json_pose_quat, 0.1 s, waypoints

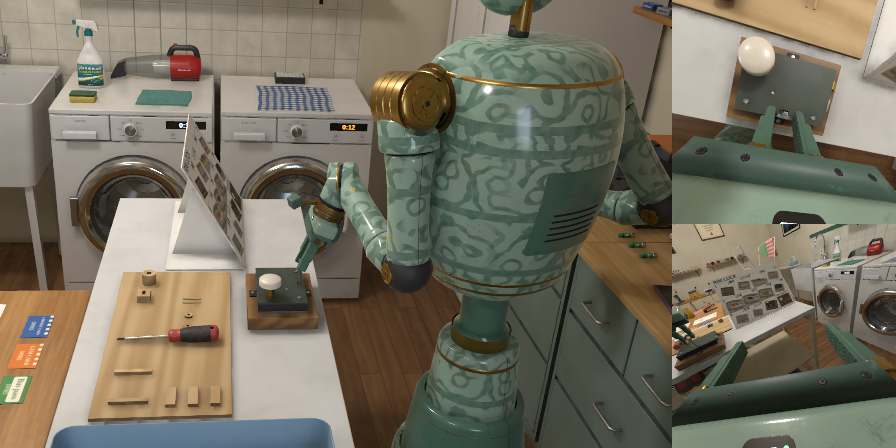R 332 -237 196, 80 58 -14, 58 -81 -1, 110. L 310 260 114, 17 34 -92, 90 -43 1, 25. Base. Camera -981 1098 910, 74 -53 -41, -56 -83 6
{"right": {"position": [0.332, -0.237, 0.196], "rotation": [0.204, -0.721, -0.227, -0.622], "gripper": 0.110}, "left": {"position": [0.310, 0.260, 0.114], "rotation": [0.101, -0.830, -0.523, -0.166], "gripper": 0.025}, "base": [0.000, 0.000, 0.000]}

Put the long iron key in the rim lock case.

{"right": {"position": [0.331, -0.237, 0.197]}, "left": {"position": [0.310, 0.260, 0.112], "rotation": [0.100, -0.830, -0.523, -0.166], "gripper": 0.017}, "base": [0.000, 0.000, -0.001]}
